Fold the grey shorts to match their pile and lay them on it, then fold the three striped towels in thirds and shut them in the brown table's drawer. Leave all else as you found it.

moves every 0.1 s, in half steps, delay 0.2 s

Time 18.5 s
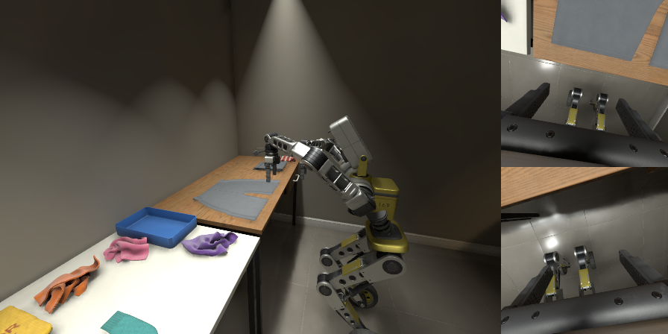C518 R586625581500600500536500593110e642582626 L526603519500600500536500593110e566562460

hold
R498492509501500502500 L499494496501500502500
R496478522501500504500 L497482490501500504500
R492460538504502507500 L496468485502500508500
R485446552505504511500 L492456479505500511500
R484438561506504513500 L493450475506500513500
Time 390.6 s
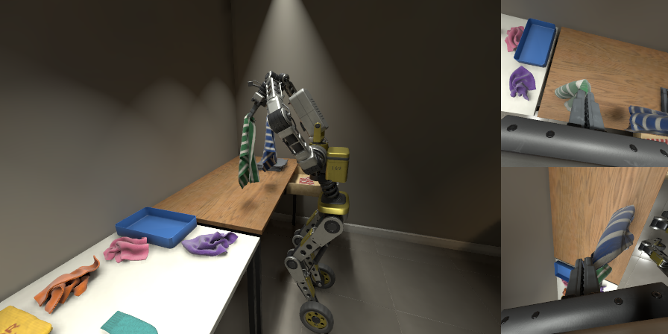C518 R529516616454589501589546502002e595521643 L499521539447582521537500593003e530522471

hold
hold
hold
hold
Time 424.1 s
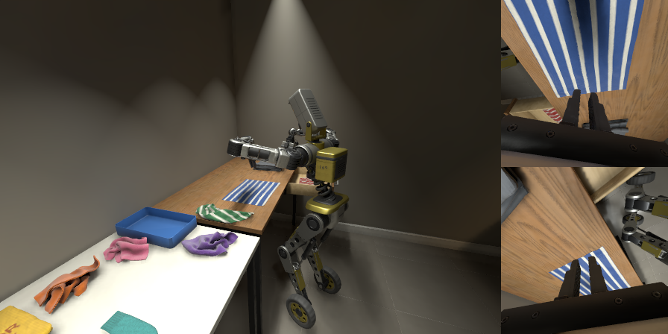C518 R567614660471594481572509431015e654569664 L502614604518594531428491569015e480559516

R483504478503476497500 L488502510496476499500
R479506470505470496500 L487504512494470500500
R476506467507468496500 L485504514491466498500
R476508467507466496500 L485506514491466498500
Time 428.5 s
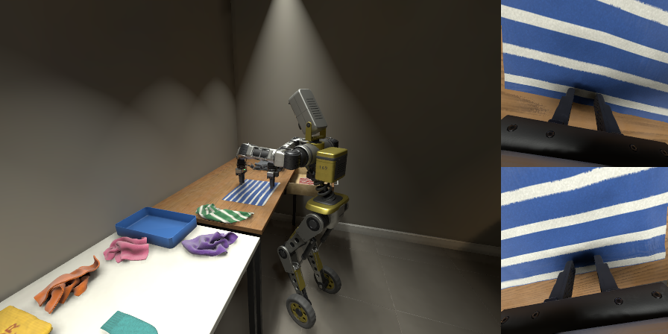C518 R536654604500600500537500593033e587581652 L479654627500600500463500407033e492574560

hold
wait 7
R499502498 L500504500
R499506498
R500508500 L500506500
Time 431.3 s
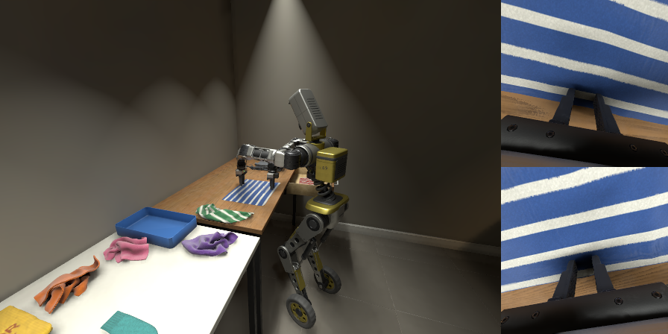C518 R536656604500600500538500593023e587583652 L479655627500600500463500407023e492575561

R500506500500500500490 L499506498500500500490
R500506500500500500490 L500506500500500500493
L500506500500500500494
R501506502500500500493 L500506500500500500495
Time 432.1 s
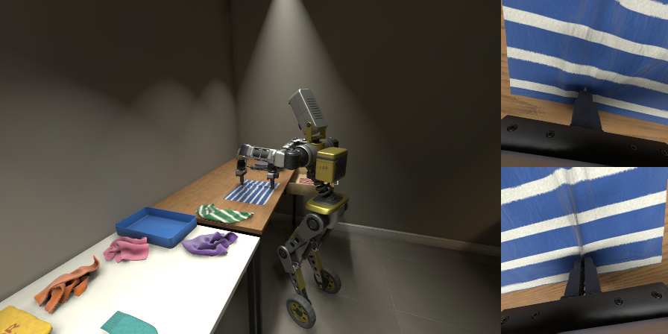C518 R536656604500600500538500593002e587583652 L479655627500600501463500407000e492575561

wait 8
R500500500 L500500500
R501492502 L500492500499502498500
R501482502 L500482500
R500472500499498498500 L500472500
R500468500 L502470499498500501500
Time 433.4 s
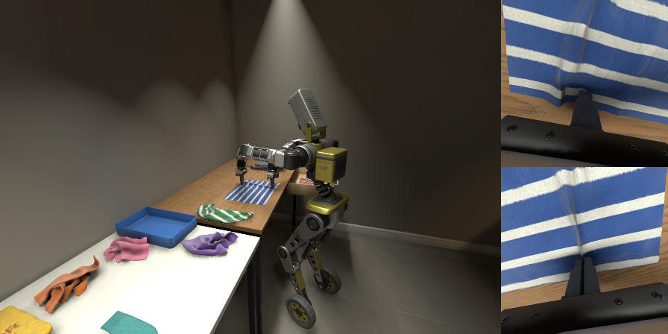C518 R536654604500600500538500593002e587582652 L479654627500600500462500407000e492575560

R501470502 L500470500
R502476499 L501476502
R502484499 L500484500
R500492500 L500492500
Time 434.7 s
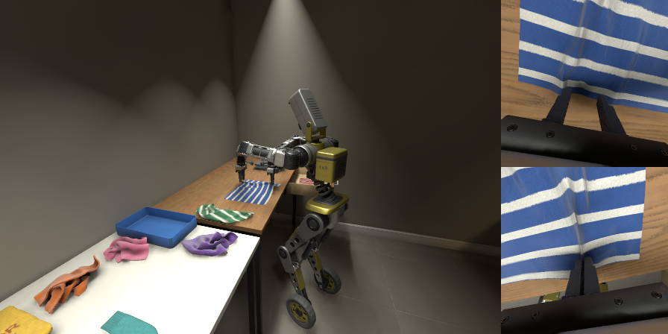C518 R536646604501600500537500593002e587578653 L479648627500600500462500408043e491571560

L502526501500504500500
L502520499
L502514499
hold
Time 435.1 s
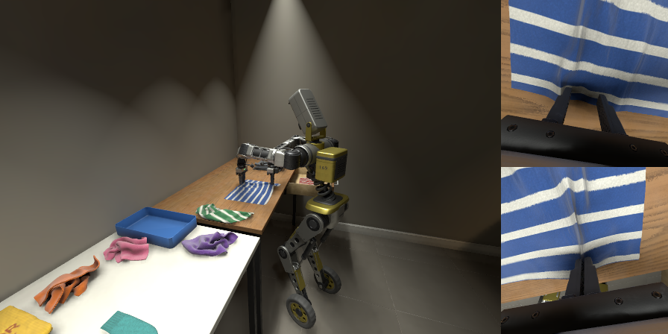C518 R536646604501600500537500593002e587578653 L480653627500600499459500409043e492574561

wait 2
L500500500
L500502500
L500504500
hold
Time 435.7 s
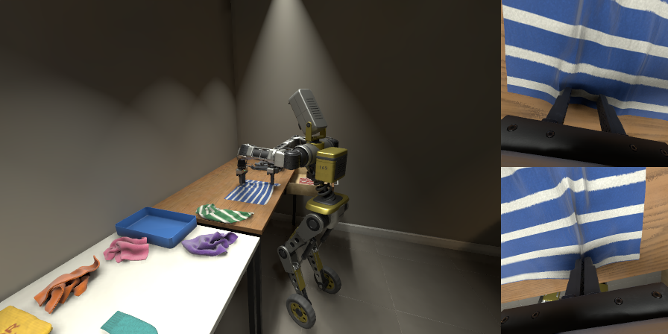C518 R536646604501600500537500593002e587578653 L480655627500600500459500409043e492575561

L500502500
L500502500
L500504500
hold
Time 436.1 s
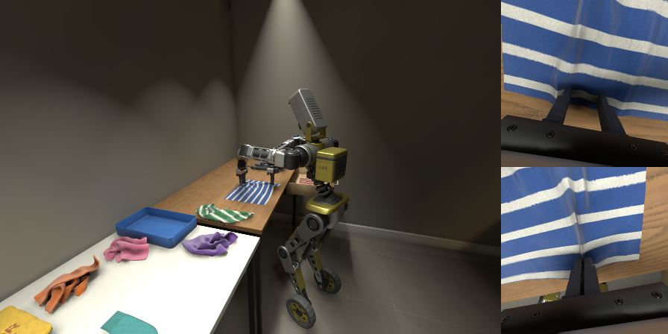C518 R536646604501600500537500593002e587578653 L480655627500600500459500409043e492575561

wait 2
L500502500500500500490
L500502500500500500490
L500502500500500500490
L500504500500500500490
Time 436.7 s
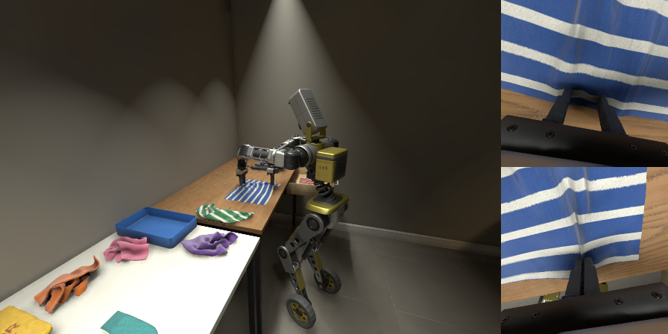C518 R536646604501600500537500593002e587578653 L480655627500600500459500409033e492576561

L499504498500500500490
L499504498499500498490
L499504498499500498493
L500504500500500500493
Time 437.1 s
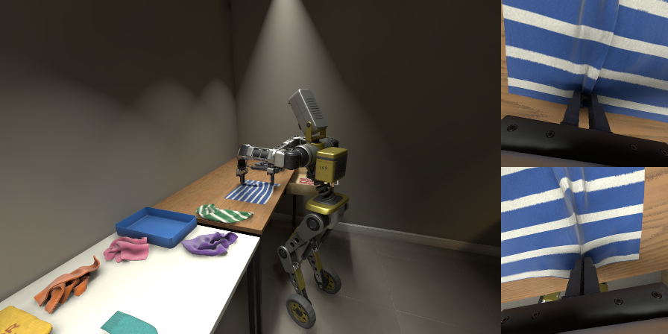C518 R536646604501600500537500593002e587578653 L480655627500600500459500409014e492575561

hold
hold
hold
hold
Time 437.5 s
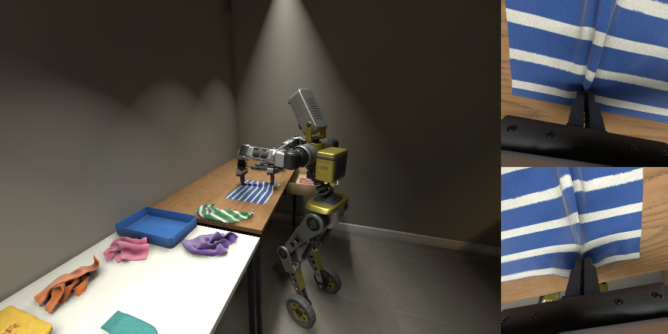C518 R536646604501600500537500593002e587578653 L480655627500600500459500409004e492576561

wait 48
R500494500 L499486498
R500486500 L499468498
R500474500 L498446499
R502466499501500502500 L499432498498498501495
R502460499 L499426498
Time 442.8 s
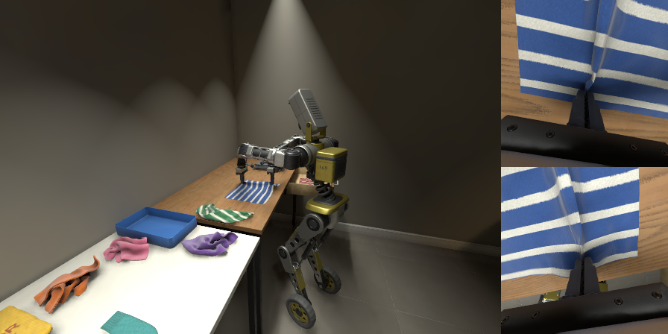C518 R536644604501600500537500593002e587577653 L480651627500600500459500409003e491574560

R504454499 L499428498
R507448494 L503428495500498500500
R510444491500502500500 L508428492
R515436487 L515430487
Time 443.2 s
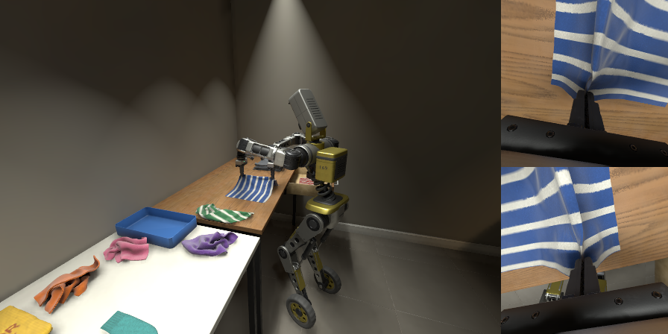C518 R537633604500600500537500593002e589571653 L480633626500600500460500408003e491563557

R521430486 L519432486
R524428483 L523432485499498498500
R524426483 L527430484
R525426485 L527430486
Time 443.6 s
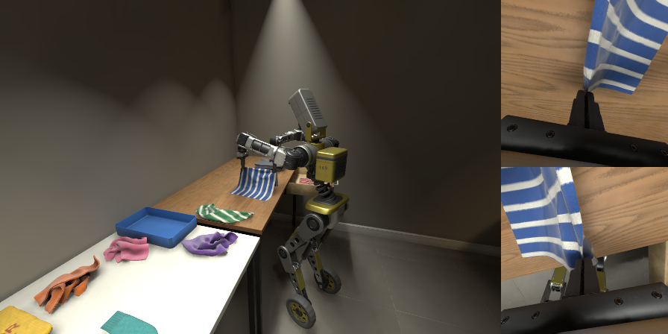C518 R540620601499600500538500593002e590565653 L483619624500600500461500408003e490557553

R525428487e511454493 L526432489e511458487
R522430490499502498500 L523434492
R521430492499504498500 L524432496500502500500
R520432497500506500500 L523432502500504500500
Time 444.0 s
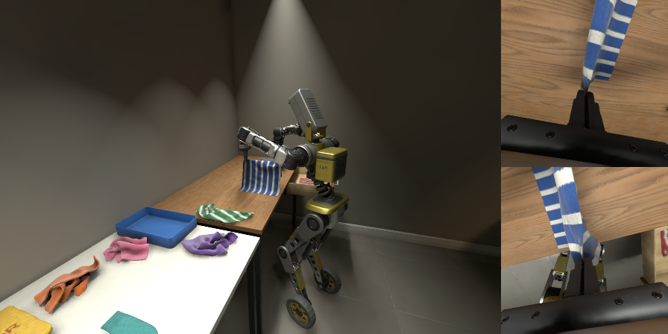C518 R546602598500600500538500592002e593554652 L489602621500600500461500408003e492546549

R521434500500506500500 L525432508500506500500
R523434502500506500500 L526434511500506500500
R522432504500506500500e523462494 L527434515500506500500
R522432506e532448489 L528434519500506500500
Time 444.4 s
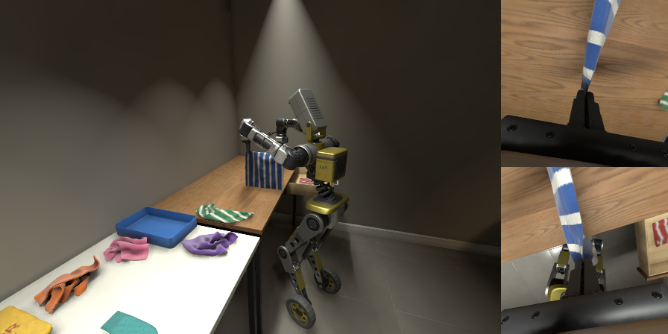C518 R550589597499600500542500591002e595548651 L494589621500600500458500409003e495541549

R522436506499504498500e534450488 L529434521500504500500
R519448507499504498500e526464491 L522448519500504500500
R512464507500504500500e521474492 L514464515
R505482503e515482494 L508482508500502500500
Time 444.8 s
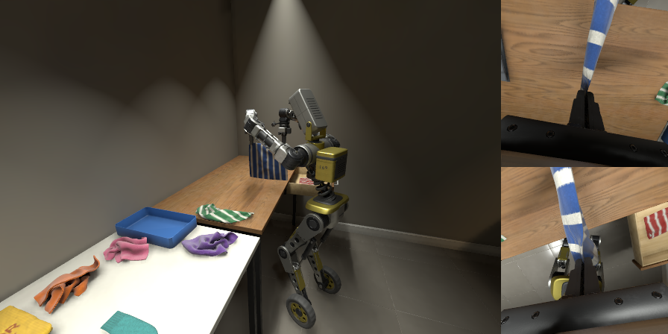C518 R555574598500600500545500589002e602539650 L500575625500600500455500411003e502536555

L502494501
hold
hold
hold
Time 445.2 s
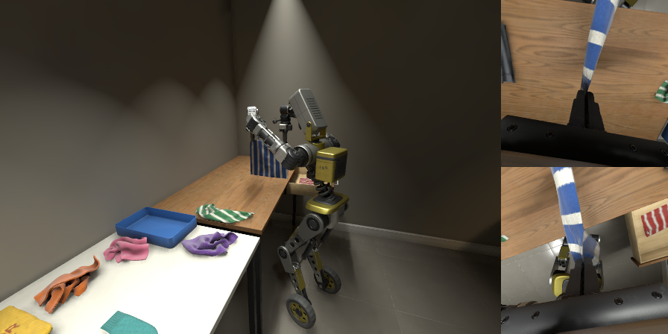C518 R556571599500600500546500589002e605535649 L502571627500600500454500411003e506535557

R500500500
hold
hold
hold
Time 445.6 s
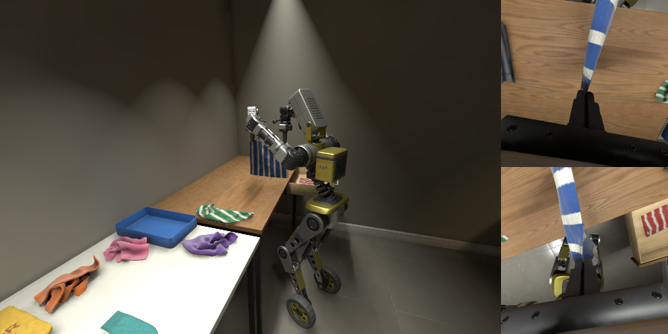C518 R556571599500600500546500589002e605535649 L502571627500600500454500411003e506535557

hold
hold
hold
hold
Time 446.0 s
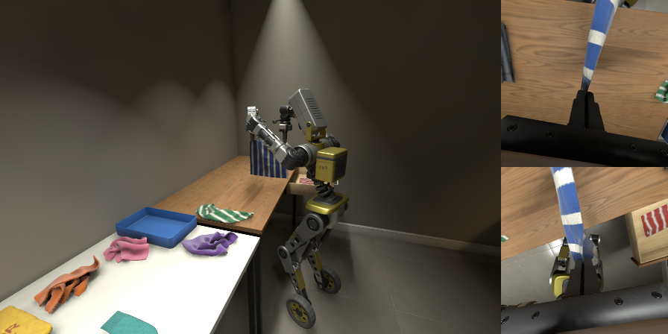C518 R556571599500600500546500589002e605535649 L502571627500600500454500411003e506535557

hold
hold
hold
hold
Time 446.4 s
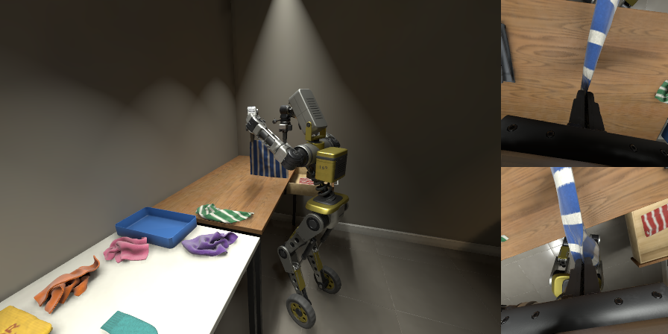C518 R556571599500600500546500589002e605535649 L502571627500600500454500411003e506535557

hold
hold
hold
B500500498
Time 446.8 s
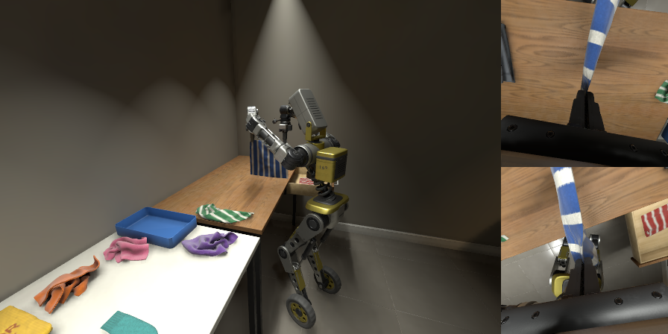C518 R556571599500600500546500589002e605535649 L502571627500600500454500411003e506535557

B499500490
B498500479
R502500501 L502500501 B498500467
B497500455
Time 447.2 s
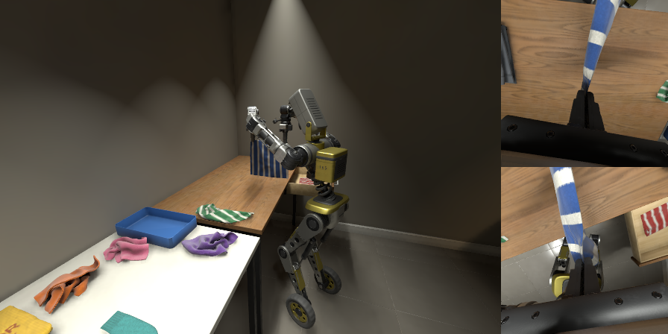C518 R558571600500600500549500587002e609535648 L504571629500600500451500413003e506535560

B496500445
L502500501 B495500438
B495501432
B495501427
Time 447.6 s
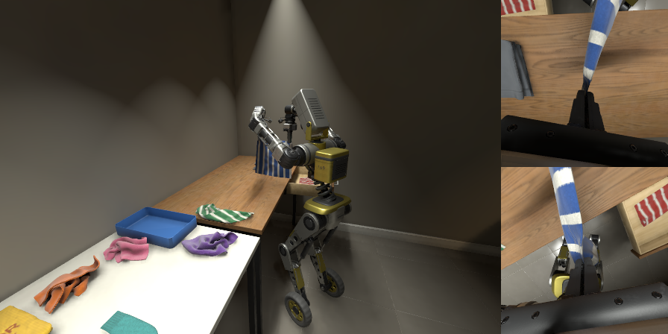C518 R567571604500600500560500580002e621535646 L518571641500600500440500420003e509535570

B495500424
B495500424
L502498501 B494500426
R500500500 B494500429
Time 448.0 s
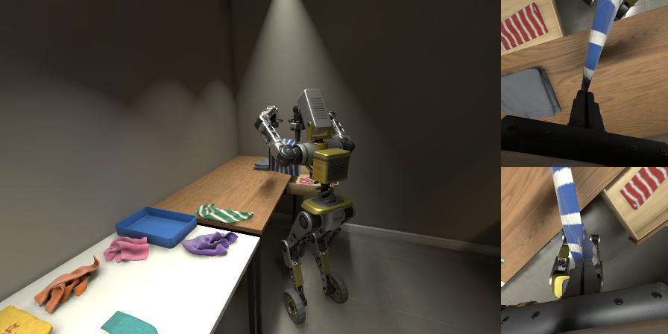C518 R582571609500600500576500565002e643535637 L543571655500600499423500436003e518535588

L499500498 B495501434
B496501440
B497500449
B497500459
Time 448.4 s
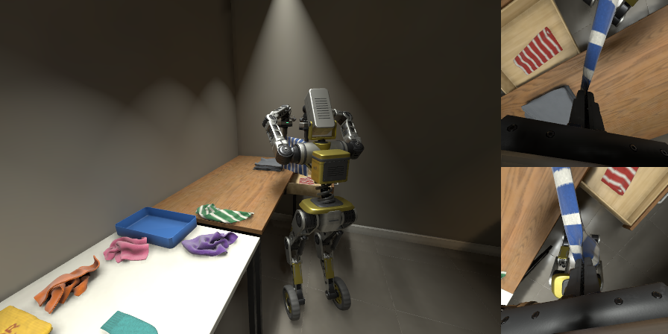C518 R597571609500600500588500547002e664535624 L569571663500600500412500453003e531535603

B498500470
B499500482
L496500501 B501500492
R498500501 L496500501 B508500492
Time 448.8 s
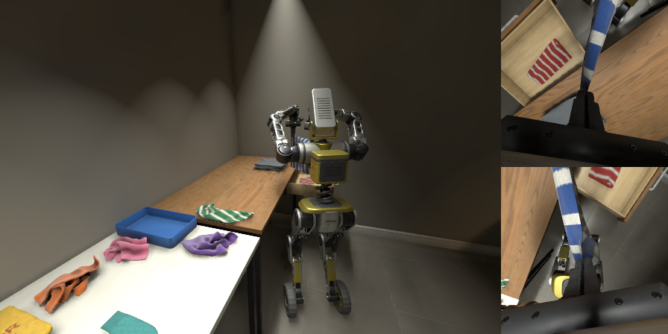C518 R605571609500600500593500536002e674535614 L583571665500600500407500464003e540535610

B520500482
B534499469
L504504505 B545498458
B554497450
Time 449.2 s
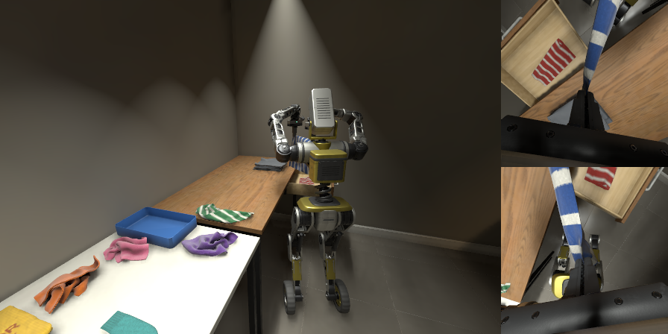C518 R609571616500600501595500531002e679535617 L590571674500600500405500469003e544535622

B559497444
B562497442
B560497443
B556497447
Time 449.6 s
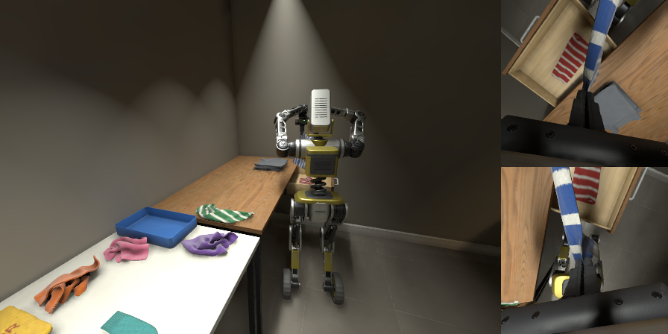C518 R620571637500600500599500517002e688535626 L610571697500600500401500483003e555535647

B549498454
B539498463
B526499474
B513500487
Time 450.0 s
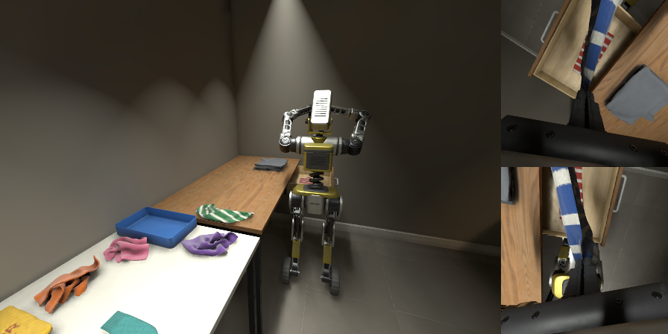C518 R637571657500600500600500502002e702535636 L635572718500600499400500499003e574535679

L495496497
hold
hold
hold
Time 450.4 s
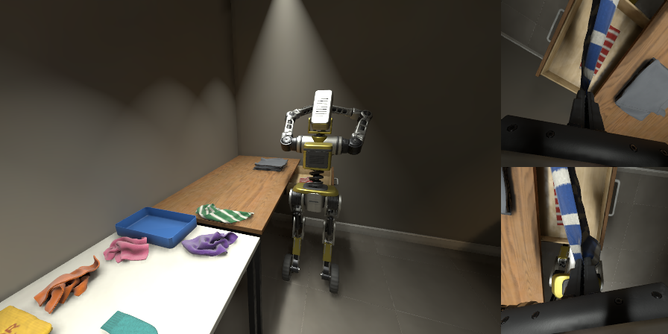C518 R640571661500600500600500498002e707535639 L641571722500600500400500502003e581535688

hold
L500500500
hold
hold
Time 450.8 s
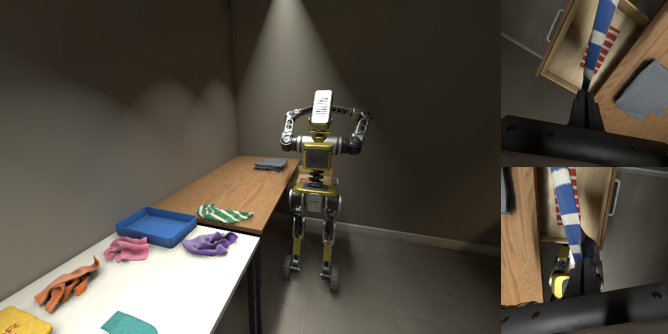C518 R640571661500600500600500498002e706535639 L641571722500600500400500502003e580535687

hold
hold
hold
hold
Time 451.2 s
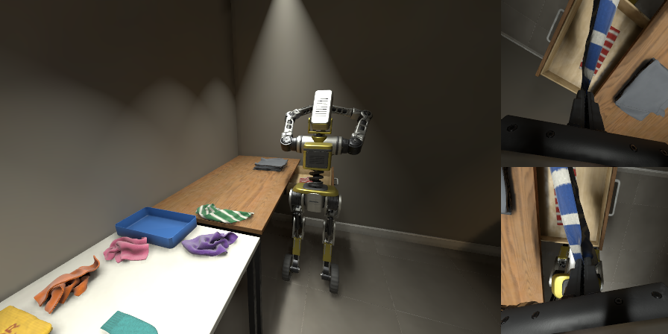C518 R640571661500600500600500498002e706535639 L641571722500600500400500502003e581535687

hold
hold
hold
hold
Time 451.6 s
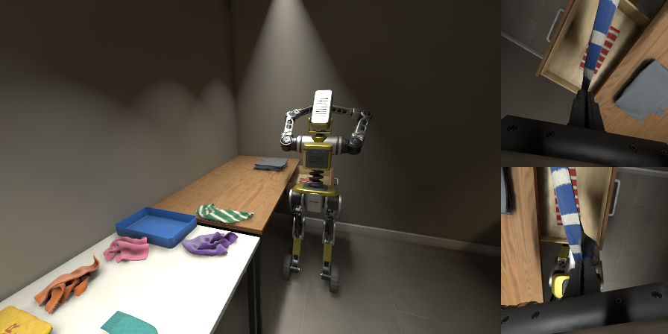C518 R640571661500600500600500498002e707535639 L641571722500600500400500502003e581535687

hold
hold
hold
hold
